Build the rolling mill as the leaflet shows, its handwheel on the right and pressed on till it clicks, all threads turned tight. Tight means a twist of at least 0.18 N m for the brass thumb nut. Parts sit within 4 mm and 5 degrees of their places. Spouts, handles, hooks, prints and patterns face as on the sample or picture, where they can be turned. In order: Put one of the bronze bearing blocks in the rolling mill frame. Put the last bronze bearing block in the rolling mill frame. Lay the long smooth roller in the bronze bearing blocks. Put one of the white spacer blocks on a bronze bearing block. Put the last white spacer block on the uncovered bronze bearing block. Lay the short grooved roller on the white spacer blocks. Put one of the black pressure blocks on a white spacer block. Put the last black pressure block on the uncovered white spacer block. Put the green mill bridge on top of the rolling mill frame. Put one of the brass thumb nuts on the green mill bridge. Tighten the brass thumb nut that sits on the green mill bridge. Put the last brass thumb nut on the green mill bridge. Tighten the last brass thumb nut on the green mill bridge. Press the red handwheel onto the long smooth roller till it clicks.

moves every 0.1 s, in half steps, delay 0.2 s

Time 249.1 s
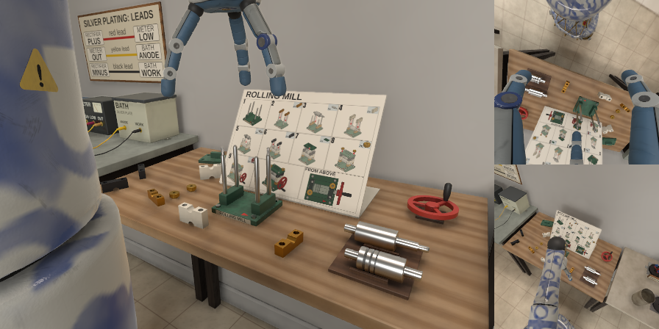C520 R494511361500600500427500569142t500418647i571541647m429541647e479455282

hold
B502500501
B508501504
B516502507
B524502511
B531503514
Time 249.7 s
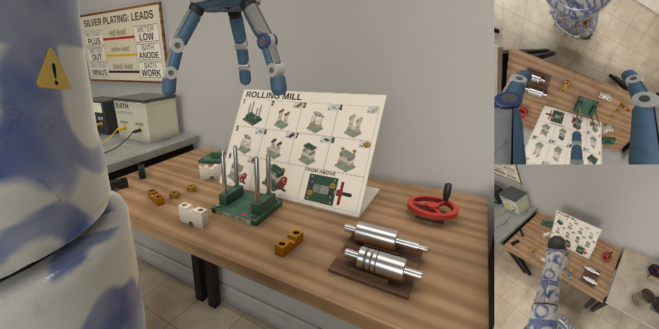C520 R495510363500600500427500568142t500418647i571541647m429541647e480455283

B536503517
B540504518
B544504520
B546505521
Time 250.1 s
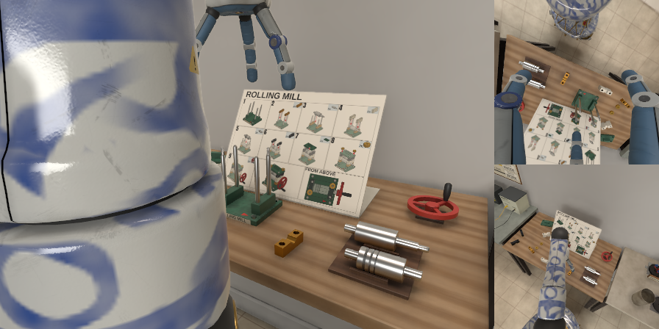C520 R499511375500600500424500565142t500418647i571541647m429541647e487455293

B546505521
B543505520
B541504519
B537503517
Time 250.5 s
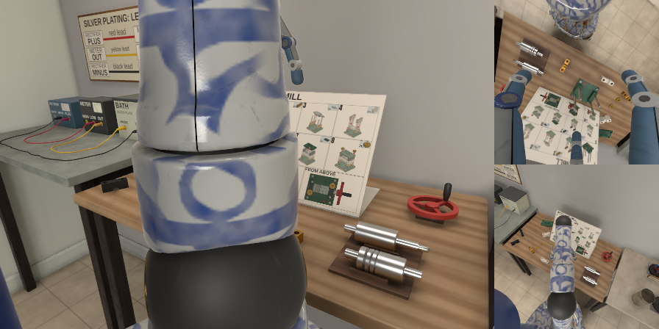C520 R503511393500600500420500560142t500418647i571541647m429541647e496455310

B531503514
B524503511
B517502507
B509500504
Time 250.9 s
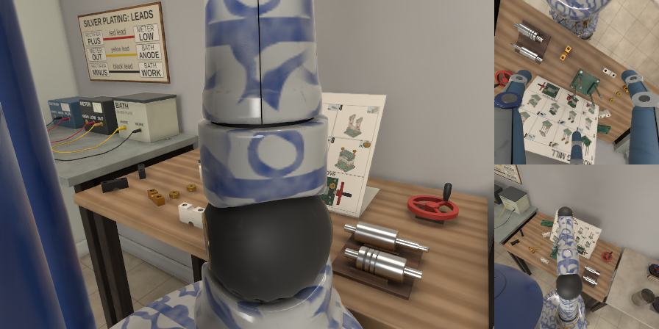C520 R506511406500600500417500556142t500418647i571541647m429541647e503455324

hold
hold
hold
hold
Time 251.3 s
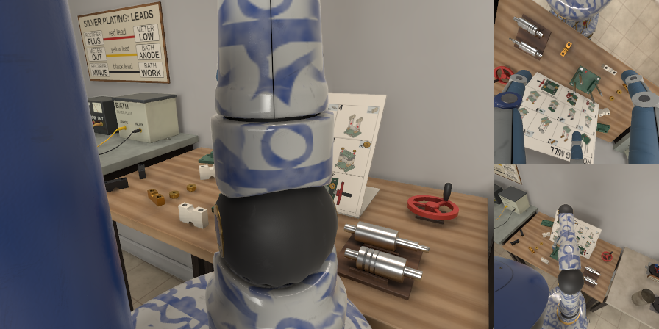C520 R507511409500600500417500555142t500418647i571541647m429541647e505455328

hold
R498500500500502500500
R488508506500508500500t500506500i495497500m505497500
R472520515500518500500t500512500i490494500m510494500
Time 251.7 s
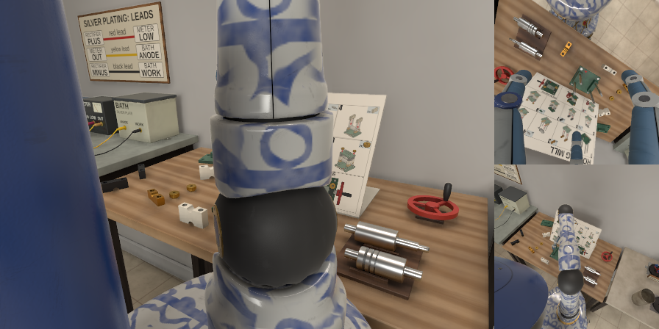C520 R507511409500600500417500556142t500418647i571541647m429541647e505455328

R448538525500532500500t500511500i490494500m510494500
R427552535500546500500t500505500i499500500m501500500
R415558542500554500500t500507502i489494502m511494502
R413560544500556500500t500496500i499499500m501499500
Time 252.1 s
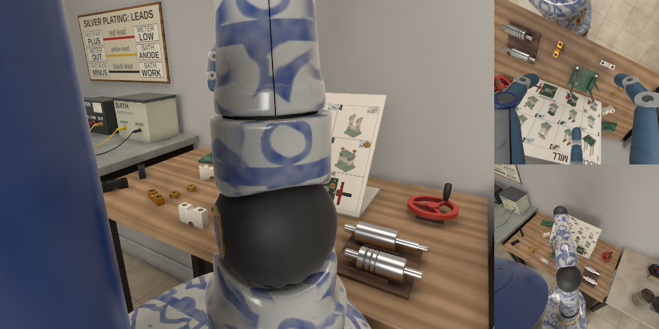C520 R499516413500600500428500569124t500430647i561535647m439535647e504456331

R413562542502556502500t500500499i498499499m502499499
R411562544502556502500t500500499i501500499m499500499
R411562544502556502500t500518501i479488500m521488500
R413562544502556500500t500501499i501500499m500500499
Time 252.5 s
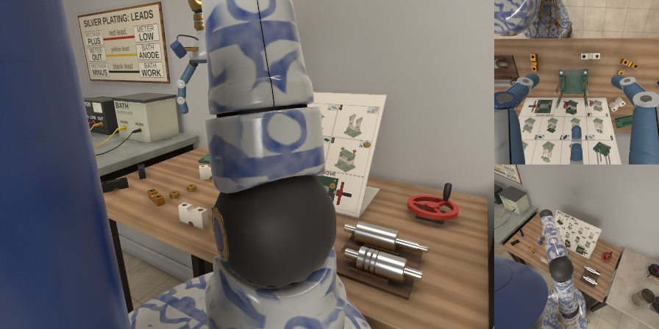C520 R480530422501600499462501592120t500430647i558534647m442534647e498459341

R413560542502556500500t500497499i505503499m495503499
R411562544502556502500
R411562544502556502500e437550551
R415562544502556502500
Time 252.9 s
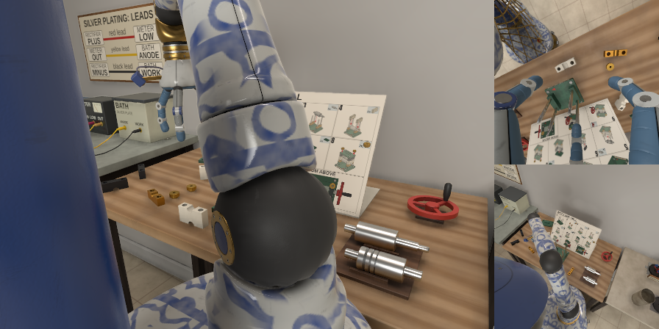C520 R461543431501600499503501600114t500433647i556532647m444532647e488465354

R413564544502556502500
R417568544502558502500
R423576540502560500500
R433582535502560500500
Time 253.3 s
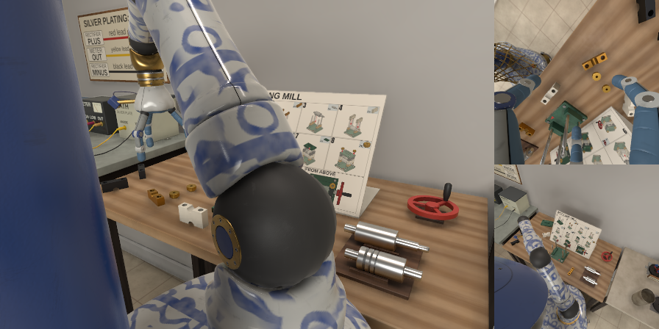C520 R442556440500600499543501590119t500432647i558534647m442534647e474478365

R450584525502556502500
R470580517502548502500
R486560508502528502500
R498538504
